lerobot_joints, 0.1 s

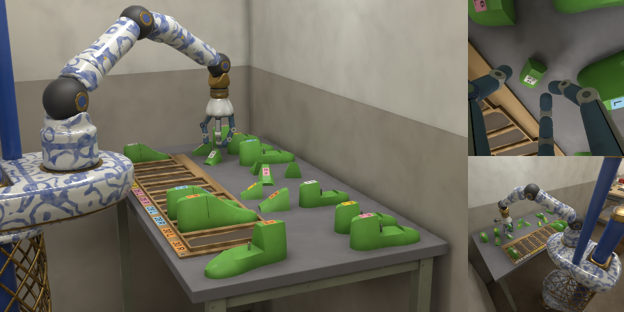R joints -34 55 -22 72 21 57 74, 594 211 919, -1 0 -100, 42 -91 0, 39, tips 0 -58 147, 11 6 147, -10 6 147. Torso joints 590. Base. Camera -328 -1631 1456, 45 85 -27, 88 -47 -2
{"j1.pos": -34.0, "j2.pos": 54.6, "j3.pos": -21.9, "j4.pos": 72.3, "j5.pos": 21.4, "j6.pos": 57.4, "j7.pos": 73.7, "grip.pos": 27, "thumb_x.pos": 0.0, "thumb_y.pos": -57.9, "thumb_z.pos": 146.5, "index_x.pos": 10.6, "index_y.pos": 6.2, "index_z.pos": 146.6, "middle_x.pos": -10.3, "middle_y.pos": 6.0, "middle_z.pos": 146.6, "t1.pos": 589.6, "forward.pos": 0.0, "left.pos": 0.0, "turn_left.pos": 0.0}

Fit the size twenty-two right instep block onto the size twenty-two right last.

{"j1.pos": -33.2, "j2.pos": 57.8, "j3.pos": -20.7, "j4.pos": 73.2, "j5.pos": 22.7, "j6.pos": 53.0, "j7.pos": 73.2, "grip.pos": 27, "thumb_x.pos": 0.0, "thumb_y.pos": -58.1, "thumb_z.pos": 146.5, "index_x.pos": 10.4, "index_y.pos": 6.1, "index_z.pos": 146.7, "middle_x.pos": -9.7, "middle_y.pos": 6.2, "middle_z.pos": 146.6, "t1.pos": 589.7, "forward.pos": 0.0, "left.pos": 0.0, "turn_left.pos": 0.0}
